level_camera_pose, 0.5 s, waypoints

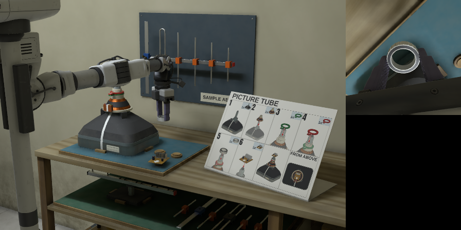R -41 513 1983, 2 100 -1, 50 -2 -87, 49. Camera 632, 0 25 97, 100 0 0
R490628746502600499550498413049

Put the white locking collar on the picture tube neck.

R484598744501600499596499472038
